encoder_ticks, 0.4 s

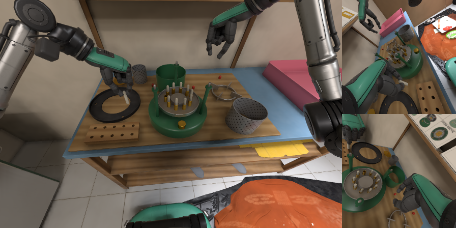R joints 75 39 -27 94 71 -99 -3, 559 -201 276, 0 0 -100, 77 64 0, 9, tips 15 30 124, 15 64 126, 7 44 74, -10 40 66, -22 39 59. L joints 64 39 -33 108 85 -93 -20, 474 109 196, -1 0 -100, -28 96 0, 0, tips 15 -36 124, 16 -56 125, 7 -45 63, -10 -43 56, -22 -42 51. Torso joints 220. Base. Head -6 40. Camera 149 -6 447, 65 -8 -75, -10 -100 2
2899,2494,1737,3119,2854,925,2014,9,15,30,124,15,64,126,7,44,74,-10,40,66,-22,39,59,2780,2494,1669,3274,3021,989,1825,0,15,-36,124,16,-56,125,7,-45,63,-10,-43,56,-22,-42,51,220,0,0,2048,1983,2503

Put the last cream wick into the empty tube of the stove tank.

2899,2494,1737,3119,2855,925,2014,9,15,29,124,15,64,126,6,43,74,-10,40,66,-21,39,60,2898,2319,1569,3149,2912,1009,1928,0,16,-44,121,17,-48,123,7,-45,63,-10,-43,56,-21,-42,51,220,0,0,2048,1982,2502
